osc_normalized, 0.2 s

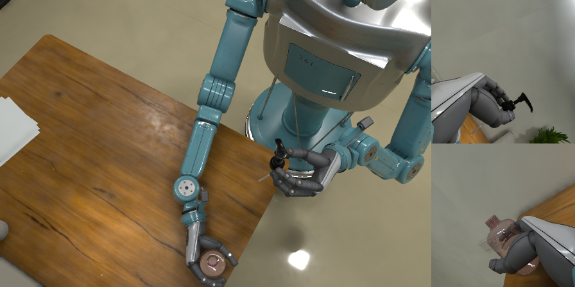R 753 37 42, 9 99 -14, 100 -9 0, 38, tips 15 16 124, 21 76 125, 4 62 125. L 553 37 308, 35 -87 35, -92 -40 -5, 22, tips 15 -26 124, 21 -63 125, 4 -63 125. Camera 824 55 950, -35 -21 -91, -51 86 0

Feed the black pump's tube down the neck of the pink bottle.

[0.000, 0.000, 0.000, 0.000, 0.000, 0.000, 0.25, 0.000, 0.000, 0.000, 0.000, 0.000, 0.000, 0.000, -0.019, 0.000, 0.000, 0.000, 0.000, 0.000, 0.000, 0.000, 0.84, 0.000, 0.000, 0.000, 0.000, 0.000, 0.000, 0.000, 0.000, 0.000]
